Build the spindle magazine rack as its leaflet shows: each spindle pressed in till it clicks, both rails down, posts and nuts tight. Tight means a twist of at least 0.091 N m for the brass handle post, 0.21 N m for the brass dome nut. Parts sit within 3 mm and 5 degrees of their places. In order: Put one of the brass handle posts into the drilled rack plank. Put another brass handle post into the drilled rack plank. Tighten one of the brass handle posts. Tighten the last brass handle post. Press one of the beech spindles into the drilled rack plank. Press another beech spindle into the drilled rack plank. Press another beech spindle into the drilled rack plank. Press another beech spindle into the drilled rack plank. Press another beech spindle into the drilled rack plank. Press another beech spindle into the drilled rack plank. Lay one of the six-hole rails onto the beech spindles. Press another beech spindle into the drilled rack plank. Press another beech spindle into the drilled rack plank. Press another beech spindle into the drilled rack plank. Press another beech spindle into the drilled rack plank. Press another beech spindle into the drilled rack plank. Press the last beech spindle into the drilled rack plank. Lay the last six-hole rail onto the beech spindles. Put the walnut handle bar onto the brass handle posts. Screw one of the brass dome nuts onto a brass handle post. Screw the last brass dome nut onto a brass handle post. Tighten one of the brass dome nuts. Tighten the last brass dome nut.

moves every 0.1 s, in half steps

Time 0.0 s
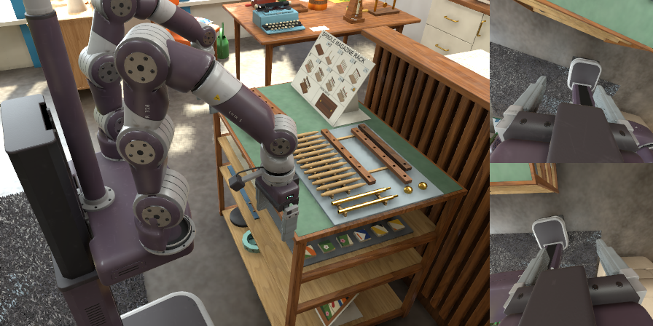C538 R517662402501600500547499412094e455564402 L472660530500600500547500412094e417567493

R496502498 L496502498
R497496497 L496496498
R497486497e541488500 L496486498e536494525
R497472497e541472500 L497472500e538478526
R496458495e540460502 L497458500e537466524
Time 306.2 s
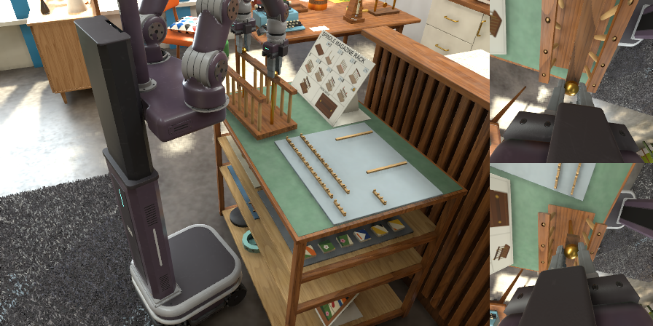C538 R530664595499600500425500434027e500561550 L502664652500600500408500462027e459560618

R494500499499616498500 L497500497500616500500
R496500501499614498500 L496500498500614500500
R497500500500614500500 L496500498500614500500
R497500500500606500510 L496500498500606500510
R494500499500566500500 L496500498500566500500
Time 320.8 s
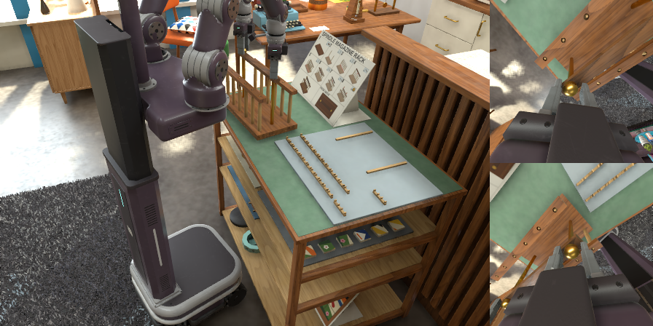C538 R530665595500600500498500400037e499561551 L503665652500600500467500406037e459561618

R497502500500388500500 L496500501500388500500
R497502500500386500500 L496500501502388499500
R497500500500388500500 L496502501502388499500
R496500501500388500500 L496502501499388498500
R496500501500388500500 L494502499499388498500
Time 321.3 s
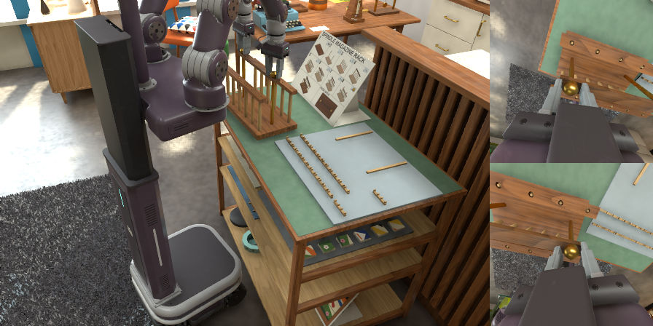C538 R530665595501600500584499446037e499561551 L503665652500600500563500422037e459561618

R496500501498386501500 L494500499500386500500
R497500500500388500500 L497500500500388500500
R497500500500388500500 L497500500500388497500
R497500500500386500500 L496500501500386497500
R496500501500388500500 L496500501500388500500
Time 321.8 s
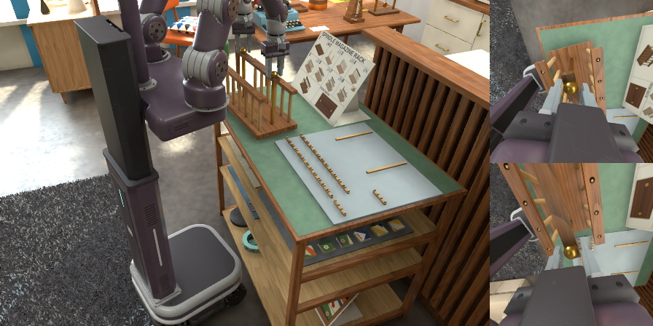C538 R531665595501600500590500545037e499561551 L503665652500600500599500514037e459561618

R496502501500388500500 L496502501500388500500
R496502501500388500500 L497502500502388499500
R496500501501386502500 L494500499502386499500
R496500501501388502500 L494500499499388498500
R496500501502388499500 L496502501499388498500
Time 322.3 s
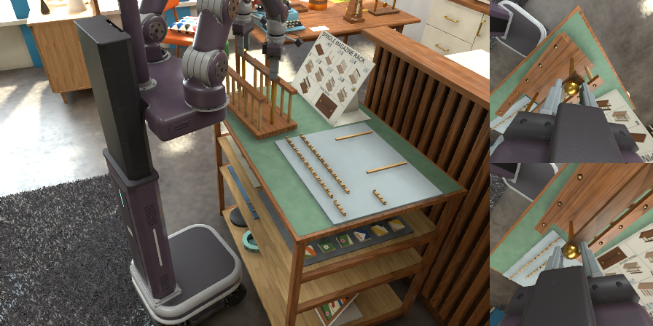C538 R531665595500600500509500600037e500561551 L502665652500600499540501592037e459561618

R496500501502388499500 L497502500502388499500
R496500501500386500500 L497500500502386499500
R497500500500392500500 L496500501502392499500
R496500498500430500500 L496502501500432500500
L494502499500474500500
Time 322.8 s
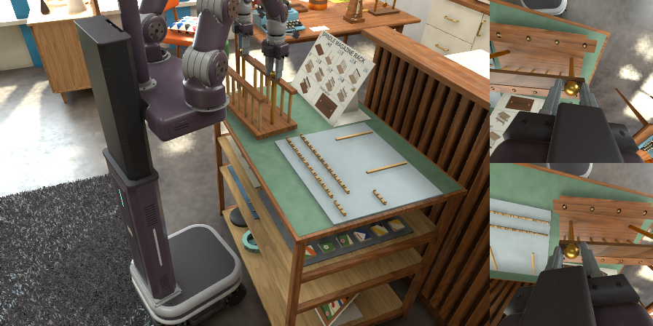C538 R530665595500600500433500575037e499561551 L503665652500600500461500592037e459561618

hold
hold
hold
hold
R496500501500546500463 L497500500500546500463
R496500501500590500500 L496500501500592500500
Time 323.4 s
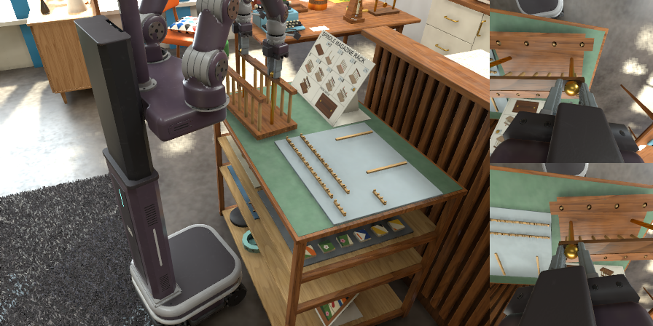C538 R530665595500600501451499587027e499561550 L503665652500600500481499598027e459561618

R496500501500612500500 L496500501500612500500
R496500501499612498500 L496500498498612501500
R497500500499616498500 L496502498498614501500
R497500500499616498500 L496502498498616501500
R497500500499614498500 L496502498498614501500
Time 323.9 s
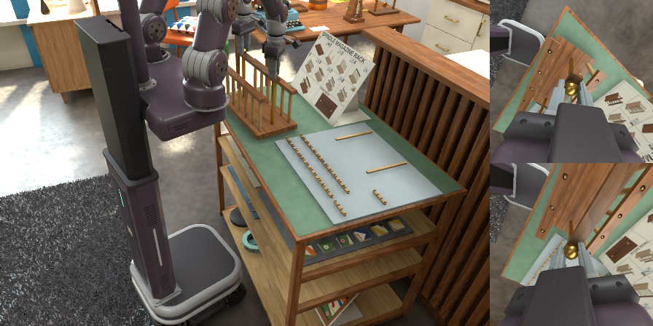C538 R530665595500600501549499587027e499561550 L503665652500600501574500567027e459561618

R497500500499614498500 L496502498498614501500
R497500500499612498500 L496502498498612501500
R497500500497612500500 L496502498498614501500
R496500501498614501500 L496502498498614501500
R496500501500612500500 L496502498500612503500
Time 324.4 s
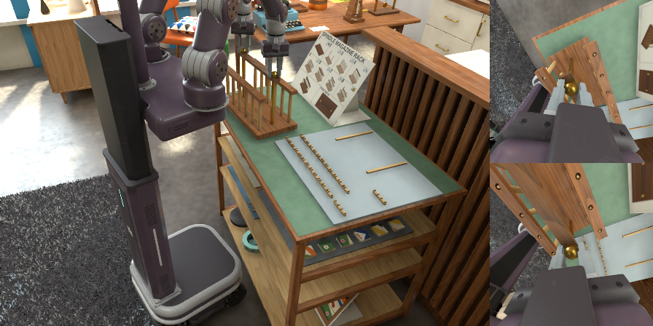C538 R530665595501600500600499503027e499561551 L503665652501600500596499471027e459561618

R496500501500614500500 L496502498500614503500
R497500500500614500500 L496500498500614503500
R497500500500614500500 L496500498500612503500
R494500499499614498500 L496500498501614502500
R494500499499614498500 L496500498500616500500
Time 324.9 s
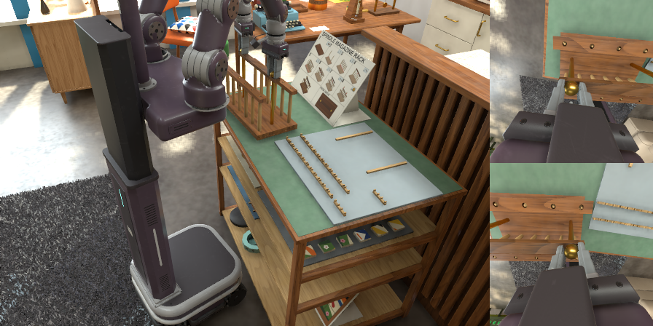C538 R530665595500600500554500416027e499561551 L503665652500600500525500403027e459561618

R497500500500614500500 L496500498500614500500
R497500500498614501500 L496500498500612500500
R494500499497614500500 L496502498500614500500
R494500499499612498500 L496502498500614500500
R496500501499612498500 L496502498500612500500
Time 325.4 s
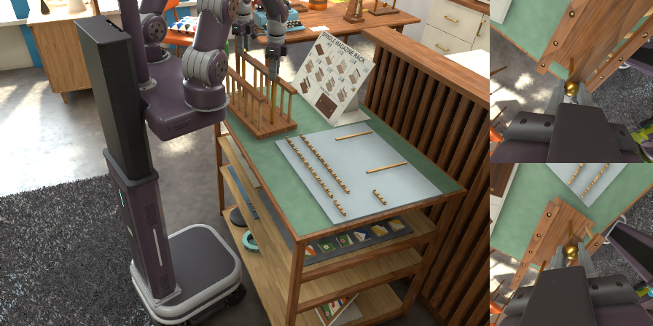C538 R530665595499600500457500410027e500561551 L503665652500600500430500428027e459561618

R496500501497614500500 L496500498500614500500
R496500501497616500500 L496500498500616500500
R496500501499614498500 L496500498500614500500
R496502501499610498500 L496500498501608502500
R496500498500472500500 L496500501500472500500
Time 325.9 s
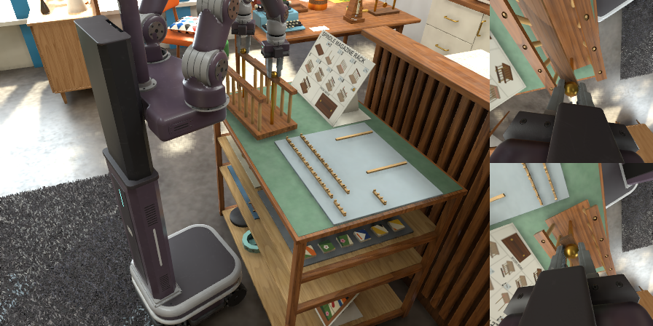C538 R530665595499600500402499480027e500561551 L503665652500600500401500512027e459561618

hold
hold
hold
hold
R494500502500510500500 L494500502500512497500
R493500503500520500500 L494500502500526497500
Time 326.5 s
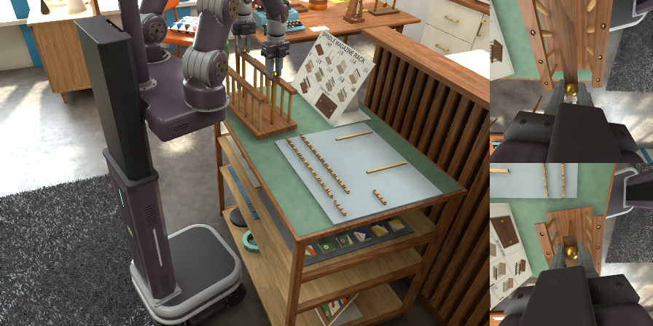C538 R530665595500600500412500452027e500561551 L503665652500600500402500483026e459561618

R493500503500528500500 L494500502502532499500
R494500502500530500500 L494500502502530499500
R494500502498522501500 L494500502502518499500
hold
hold
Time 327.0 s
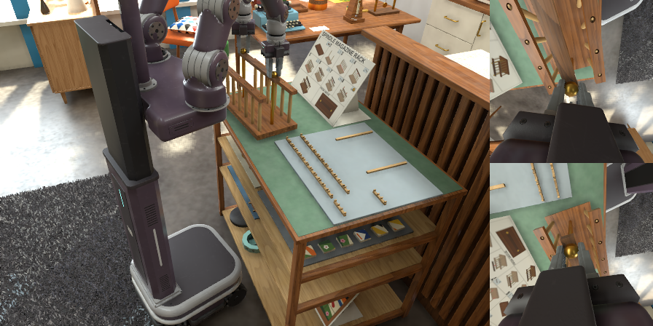C538 R530665595499600500405499467027e499561551 L503665652500600500400500501026e459561618

R494500499500502500500 L494500502500506500500
L494500502500510500500
L494500502500512500500
L494500502500512500500
hold
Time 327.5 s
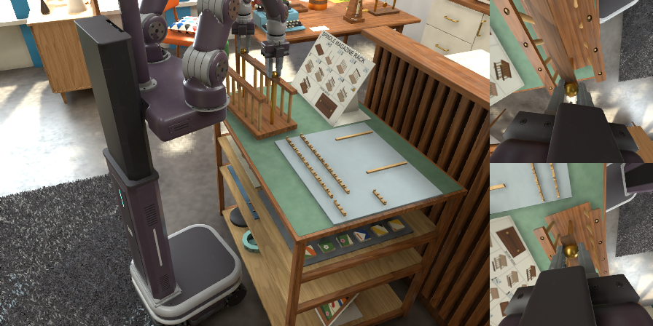C538 R530665595499600500405499467027e499561551 L503665652500600500400500507026e459561618

hold
R494500499500502500513 L494500502502502499513
hold
hold
L496502501
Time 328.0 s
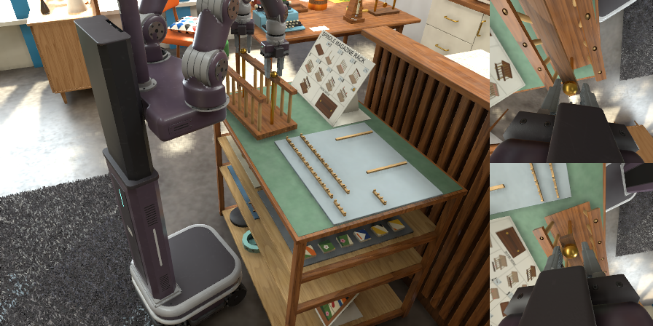C538 R530665595499600500405499468040e499561551 L502665652501600500400501509039e458561618

R497498500 L497498500
R496476501 L496476501
R489452499 L489452499
R464444490 L463444489
R437452479 L436452477
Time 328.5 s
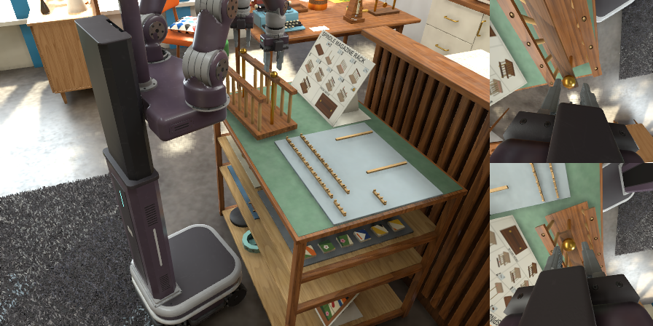C538 R528657595499600500405499468040e496556547 L500657652501600501400501509039e454555615

R416466472 L417466469
R408480469 L408482469
R418490474 L419492473
R435494480 L435496480
R462498487 L461498490
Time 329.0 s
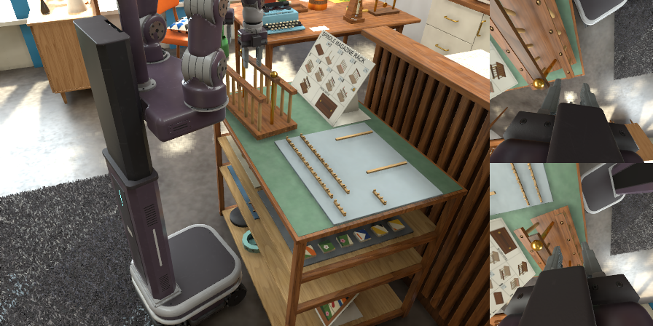C538 R508651587500600501405500468040e485548539 L480651644501600501400501509039e441546607

L483500495
L494502499
hold
hold
R493500501499500498500
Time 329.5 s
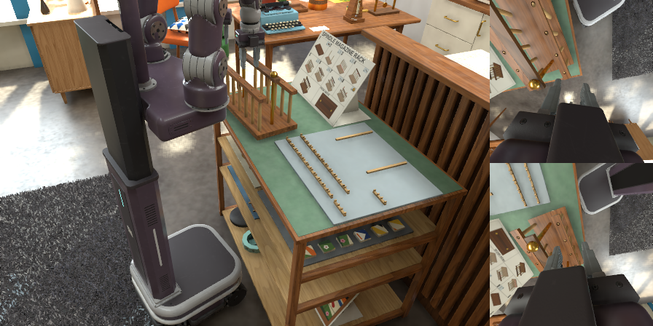C538 R507651587499600500405499468040e484547539 L479651644501600501400501509039e440545607

hold
hold
hold
hold
hold
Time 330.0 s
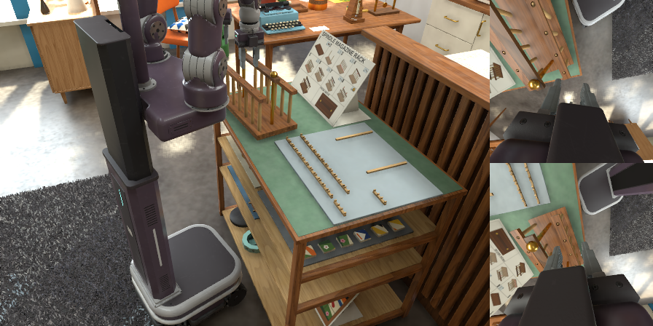C538 R506651587500600500405500468040e484547539 L479651644501600501400501509039e440546607

hold
hold
hold
hold
hold
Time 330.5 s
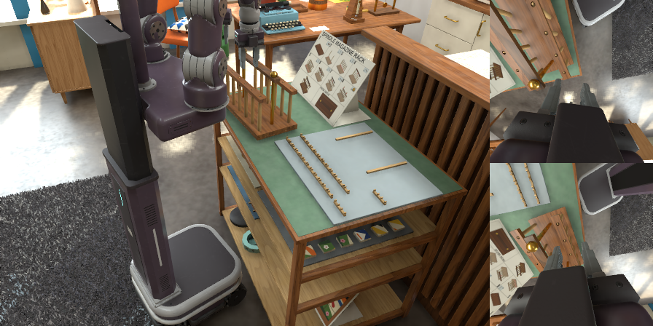C538 R506651587500600500405500468040e484547539 L479651644501600501400501509039e440545607

done
